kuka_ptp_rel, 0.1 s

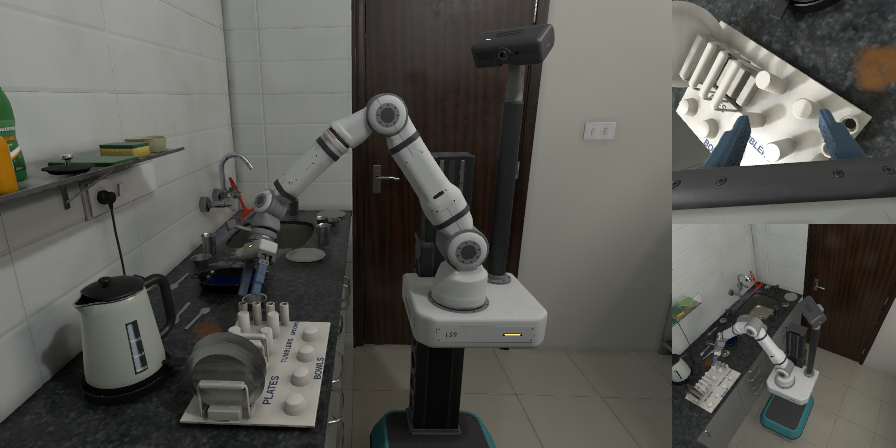R joints 88 26 107 51 46 -68, 201 -547 973, 56 -18 -81, -72 -59 -37, 69. Torso joints 468. Base. Camera 1129 -305 1419, -96 -3 -29, -3 100 -2

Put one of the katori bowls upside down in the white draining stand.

PTP_REL {A1 3.25, A2 1.02, A3 0.14, A4 1.13, A5 1.10, A6 -8.59}
GRIP(85.8)
